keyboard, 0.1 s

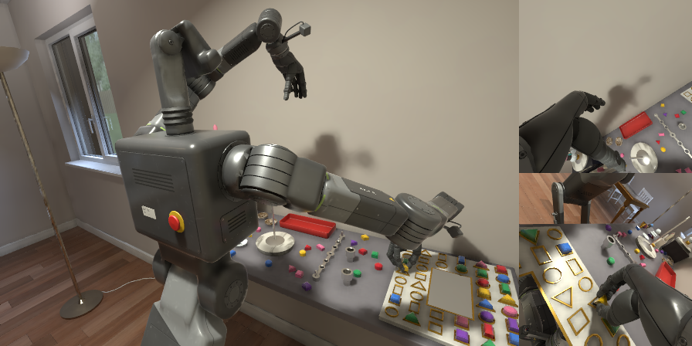R 412 565 718, 0 100 0, -99 0 16, 9, tips 15 33 124, 24 54 125, 6 59 125, -10 43 56, -22 42 51. L 116 17 901, 0 100 0, -58 0 -81, 96, tips 15 12 123, 21 -106 124, 4 -106 125, -13 -107 122, -28 -104 102. Base. Camera 608, -3 29 96, 100 9 0

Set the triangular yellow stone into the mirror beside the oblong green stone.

R> f2 x9
